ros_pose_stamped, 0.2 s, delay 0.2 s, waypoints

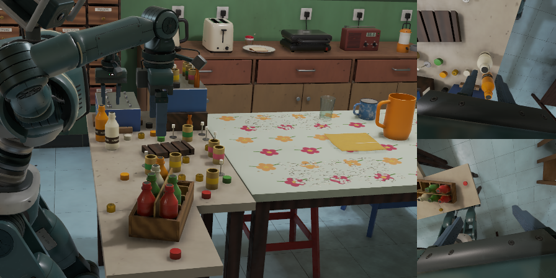R 305 -371 429, 0 0 -100, 0 -100 0, 110. L 246 557 189, -1 0 -100, -100 -3 1, 40. Base. Camera 157 -1558 838, 20 91 -35, 98 -20 5
right_pose: {position: {x: 0.3055, y: -0.3706, z: 0.4286}, orientation: {x: -1.000, y: 0.000, z: 0.000, w: 0.000}}
right_gripper: {position: 0.1100}
left_pose: {position: {x: 0.2464, y: 0.5573, z: 0.1892}, orientation: {x: 0.716, y: -0.698, z: -0.003, w: 0.007}}
left_gripper: {position: 0.0398}
base: {forward: 0.0000, left: 0.0000, turn_left: 0.000}

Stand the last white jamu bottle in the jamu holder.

right_pose: {position: {x: 0.3058, y: -0.3709, z: 0.4278}, orientation: {x: -1.000, y: 0.000, z: 0.000, w: 0.000}}
left_pose: {position: {x: 0.2451, y: 0.5598, z: 0.1789}, orientation: {x: 0.717, y: -0.697, z: -0.005, w: 0.005}}
base: {forward: -0.0004, left: -0.0002, turn_left: 0.000}
